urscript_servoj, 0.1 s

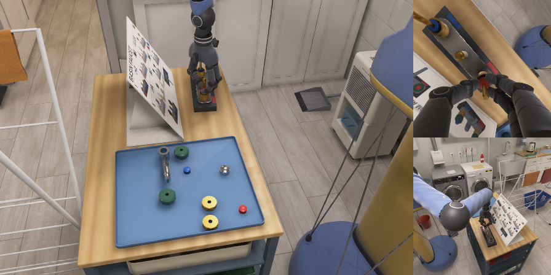R joints 104 78 -124 120 -71 -8 8, 533 -531 87, 0 0 -100, -53 85 0, 9, tips 0 -16 176, 15 16 178, -15 15 177. Torso joints 829. Camera 881 475 837, -24 -68 -69, -94 34 0
servoj([1.8194, 1.3621, -2.1622, 2.0990, -1.2454, -0.1360, 0.1376])
rq_move(241)
set_thumb([0.000, -0.016, 0.176])
set_index([0.015, 0.016, 0.178])
set_middle([-0.015, 0.015, 0.177])
set_torso([0.829])

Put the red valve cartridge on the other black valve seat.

servoj([1.8048, 1.3641, -2.1491, 2.0975, -1.2464, -0.1373, 0.2922])
rq_move(255)
set_thumb([0.000, -0.002, 0.170])
set_index([0.015, 0.004, 0.173])
set_middle([-0.015, 0.005, 0.174])
